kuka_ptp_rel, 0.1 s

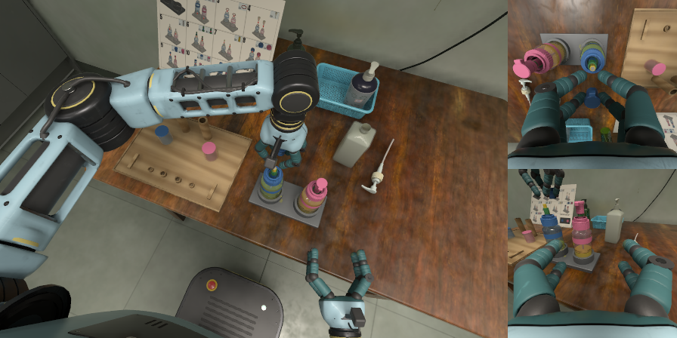R joints -61 52 -12 135 66 34 44, 325 -193 131, 94 33 -7, 33 -94 0, 82, tips 19 -49 131, 19 49 131, -19 49 131, -19 -49 131. L joints 85 13 -80 84 84 -98 -21, 474 -3 216, 0 0 -100, 1 100 0, 14, tips 19 15 131, 19 -15 131, -19 -16 131, -19 16 132. Torso joints 676. Base. Camera 211 -41 711, 39 14 -91, 36 -93 1

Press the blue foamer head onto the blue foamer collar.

R: GRIP(82.4)
L: PTP_REL {A1 -0.02, A2 0.04, A3 0.01, A4 0.14, A5 0.00, A6 -0.01, A7 0.10}
L: GRIP(14.2)
L: SET_middle({middle_x 0.0, middle_y 1.3, middle_z -0.2})
